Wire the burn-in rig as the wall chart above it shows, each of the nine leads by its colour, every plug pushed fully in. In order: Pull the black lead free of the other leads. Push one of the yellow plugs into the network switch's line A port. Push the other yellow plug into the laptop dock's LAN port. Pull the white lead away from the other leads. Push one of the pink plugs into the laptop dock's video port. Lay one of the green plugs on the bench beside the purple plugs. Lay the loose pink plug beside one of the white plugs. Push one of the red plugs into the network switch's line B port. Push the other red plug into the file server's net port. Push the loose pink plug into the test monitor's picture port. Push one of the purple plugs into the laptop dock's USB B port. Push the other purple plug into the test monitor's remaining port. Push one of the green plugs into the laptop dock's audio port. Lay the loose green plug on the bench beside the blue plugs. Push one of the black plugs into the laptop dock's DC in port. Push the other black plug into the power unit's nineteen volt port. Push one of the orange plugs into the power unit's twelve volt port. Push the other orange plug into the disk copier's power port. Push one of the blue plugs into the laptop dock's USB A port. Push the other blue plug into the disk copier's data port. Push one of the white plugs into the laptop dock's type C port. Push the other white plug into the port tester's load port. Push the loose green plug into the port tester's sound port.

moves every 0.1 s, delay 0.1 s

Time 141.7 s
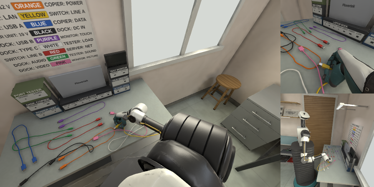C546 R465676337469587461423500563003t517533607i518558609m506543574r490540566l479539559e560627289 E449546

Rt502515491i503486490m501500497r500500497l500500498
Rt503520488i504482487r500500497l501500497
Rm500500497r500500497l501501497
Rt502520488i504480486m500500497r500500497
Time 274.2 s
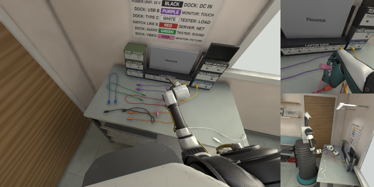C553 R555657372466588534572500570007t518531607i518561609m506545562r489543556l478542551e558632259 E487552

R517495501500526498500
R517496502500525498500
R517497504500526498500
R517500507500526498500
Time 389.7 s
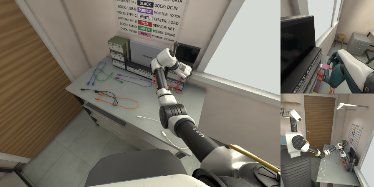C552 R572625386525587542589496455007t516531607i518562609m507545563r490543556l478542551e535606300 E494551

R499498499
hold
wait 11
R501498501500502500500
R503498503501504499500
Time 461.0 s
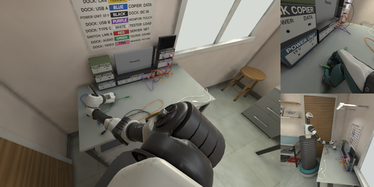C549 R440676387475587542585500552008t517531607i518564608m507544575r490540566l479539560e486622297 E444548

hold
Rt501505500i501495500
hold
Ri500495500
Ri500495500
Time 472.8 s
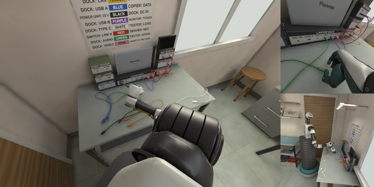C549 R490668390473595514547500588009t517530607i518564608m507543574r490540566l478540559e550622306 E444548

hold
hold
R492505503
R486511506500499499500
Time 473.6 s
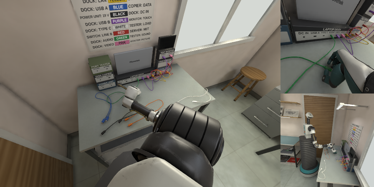C549 R485675392474596513545500589009t517530607i518564608m507543574r490540566l478540559e542626304 E444548

R500502499
hold
R499499500
Rt500505500i500495500
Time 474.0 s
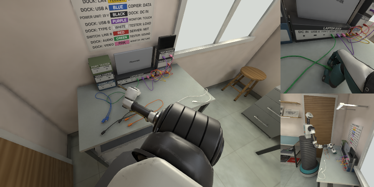C549 R485676393474596513545500589009t517530607i518564608m507543574r490540566l478540559e541626303 E444548

hold
R500498499i500495500
Ri500495500
Rt500501500i500495500
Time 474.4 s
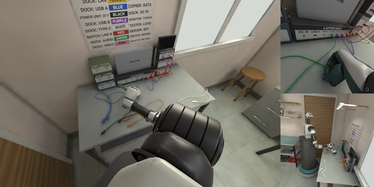C549 R485676393474596513545500589002t517535607i518559608m507543574r490540566l478540559e541626303 E444548

Rt500499500i500499500
Rt501505496i501494496m500500499r500500499l501500499
Rt502514491i503487491m500500497r500500497l501500498
Rt503519487i504482487l501500497
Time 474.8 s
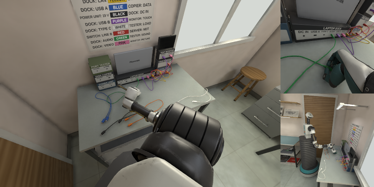C549 R485676393474596513545500589000t518535606i519557607m507543573r490540566l479540559e541626303 E444548

Rt502518489m500500497r500500497
Rt502520488i504481487m500500497r500500497l500500498
R499496499m500500497r500500497l500500498
R499494499m500500497r500500497l500501498
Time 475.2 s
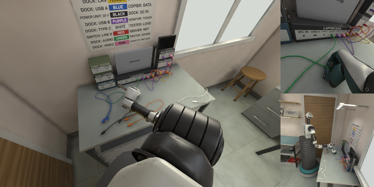C549 R485676393474596513545500589000t518536606i519557608m507544570r490540562l479540556e541626303 E444548

R500492499t503520487m500500497r500500497l500501498
R500491499
R500493499m500500497r500501498l500501498
hold
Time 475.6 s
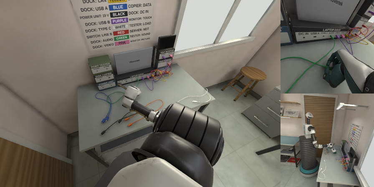C549 R485674393474596514545500589000t517536606i519556608m507544566r490540558l479541553e542626304 E444548

hold
Rm500501498r499501499l500501499
hold
R499498500
Ri504480486r500501499
R499498500
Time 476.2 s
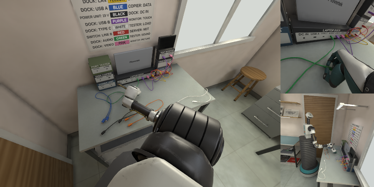C549 R485673393474596513545500589000t517536606i519556608m507545563r490542557l478542551e542626304 E444548

hold
hold
hold
R499494499501502501500
R499489498502505502500
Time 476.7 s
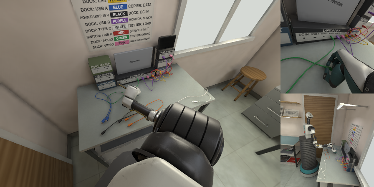C549 R485673393474596514545500589000t517536606i519556608m507545562r490542556l478542551e542626304 E444548

R499484497503509502500
R499483496503512503500
R498483495504515505500
R498485494505518506500
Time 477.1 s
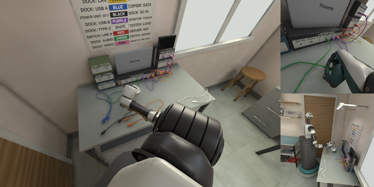C549 R485667392472594522557498582000t517536606i519556608m507545562r490542556l478542551e541626304 E444548

R497486494505518506500
R497487494505518505500
R497489495504515505500
R498491496503512504500
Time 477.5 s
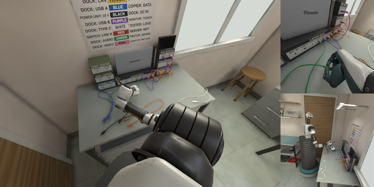C549 R484662390472589536577499564000t517536606i519556608m507545562r490542556l478542551e536629301 E444548

R499493497502509503500
R499495497502506502500
hold
hold
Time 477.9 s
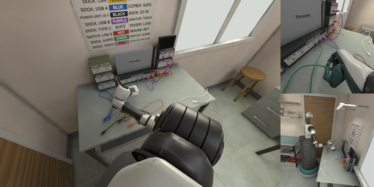C549 R483660390472587542584500555000t517536606i519556608m507545562r490542556l478542551e532630300 E444548

hold
B498504500
B494513501
B489525502
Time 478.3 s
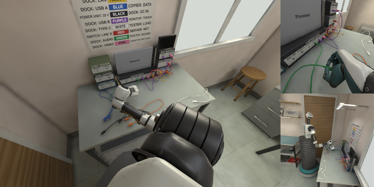C549 R483660389472587541584501555000t517536606i519556608m507545562r490542556l478542551e532630299 E444548

B485535502
B483538502
B484535502
Rt504520488i504481485r500501500 B489525502
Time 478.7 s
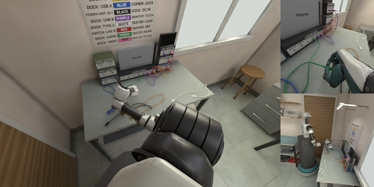C549 R483659389473587542584500555000t517536606i519556608m507545562r490542556l478542551e533630302 E444548

B495511501
hold
hold
hold
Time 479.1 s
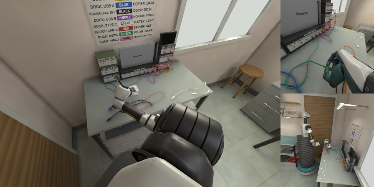C549 R484660391472587542584500555000t518536607i519556608m507545562r490543556l478542551e532630301 E444548

hold
hold
hold
hold
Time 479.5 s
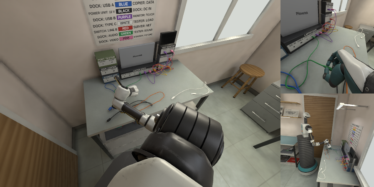C549 R483659390472587542584500555000t518536607i519556608m507545562r490543556l478542551e532630300 E444548

hold
hold
hold
hold
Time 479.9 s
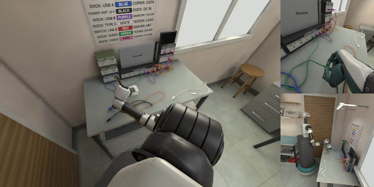C549 R483660390472587542584500555000t518536607i519556608m507545562r490543556l478542551e532630300 E444548

R494501496499502499500
R488506493497505499500
R481511489495508498500
R476515486494510497500
